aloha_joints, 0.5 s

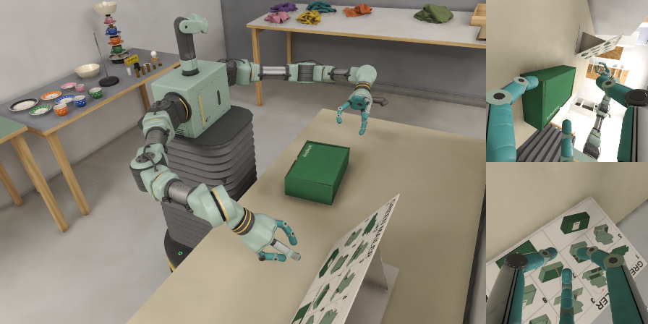R joints 98 59 -91 50 -84 79 110, 652 -501 167, 55 37 -75, 62 42 67, 36, tips 0 -26 146, 22 13 147, -22 13 147. L joints 77 41 -64 60 -72 88 -62, 631 179 165, 11 -90 -42, 62 -27 74, 99, tips 0 58 146, 50 -29 147, -50 -29 146. Torso joints 237. Base. Camera 900 -1060 878, -44 69 -58, 87 49 -8
[1.346, 0.724, -1.125, 1.056, -1.260, 1.543, -1.079, 0.70, 0.000, 0.058, 0.146, 0.050, -0.029, 0.147, -0.050, -0.029, 0.146, 1.711, 1.038, -1.584, 0.880, -1.458, 1.383, 1.922, 0.25, 0.000, -0.026, 0.146, 0.022, 0.013, 0.147, -0.022, 0.013, 0.147, 0.237, 0.000, 0.000, 0.000]

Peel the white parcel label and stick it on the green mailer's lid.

[1.348, 0.718, -1.128, 1.055, -1.263, 1.539, -1.072, 0.70, 0.000, 0.058, 0.146, 0.050, -0.029, 0.146, -0.049, -0.030, 0.147, 1.704, 1.032, -1.582, 0.857, -1.450, 1.390, 1.902, 0.25, 0.000, -0.027, 0.146, 0.023, 0.014, 0.147, -0.022, 0.013, 0.147, 0.237, 0.009, -0.037, -0.006]
